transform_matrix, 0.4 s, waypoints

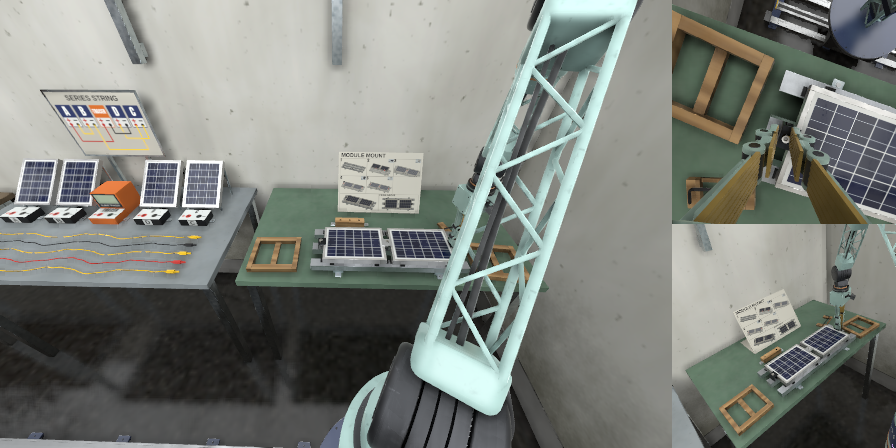R 289 -681 914, 0 1 -100, 50 86 1, 20. Base. Camera 45 156 1605, 59 -49 -64, -64 -77 0
matrix: -0.864 0.503 0.004 0.289 0.503 0.864 0.009 -0.681 0.001 0.010 -1.000 0.914; gripper: 0.020
base: 0.000 0.000 0.000

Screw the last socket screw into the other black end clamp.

matrix: -0.920 0.391 0.001 0.295 0.391 0.920 -0.003 -0.679 -0.002 -0.002 -1.000 0.911; gripper: 0.019
base: 0.000 0.000 -0.001
